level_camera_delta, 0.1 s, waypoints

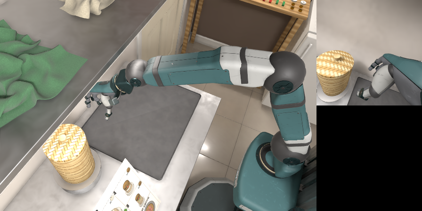R -159 689 469, -18 95 -26, -82 0 58, 44, tips 16 6 124, 16 87 125, 7 43 74. Base. Camera 1016, 5 81 59, 100 -7 0

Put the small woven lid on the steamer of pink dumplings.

R501500502500500500499t500500500i500500500m500500500 B501500500
